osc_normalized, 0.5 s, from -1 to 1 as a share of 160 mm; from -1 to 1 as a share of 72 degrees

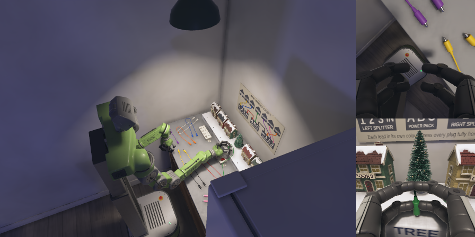R 753 0 96, 99 9 -6, 9 -100 1, 0, tips 19 -6 132, 18 4 131, -18 11 130, -18 -10 130. L 300 185 55, 1 0 -100, 76 -64 1, 18, tips 18 17 131, 18 -17 131, -18 -17 130, -18 17 131. Base. Camera 76 -915 1532, 20 67 -71, 93 -35 -7

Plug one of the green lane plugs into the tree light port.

[0.008, 0.004, 0.064, 0.002, 0.009, 0.001, 0.99, 0.000, 0.000, 0.000, 0.000, 0.000, 0.000, 0.000, 0.000, 0.000, 0.000, 0.000, 0.000, 0.002, 0.000, -0.001, 0.000, 0.000, 0.000, 0.73, 0.000, 0.000, 0.000, 0.000, 0.000, 0.000, 0.000, 0.000, 0.000, 0.000, 0.000, 0.000, 0.000, 0.000, 0.000]
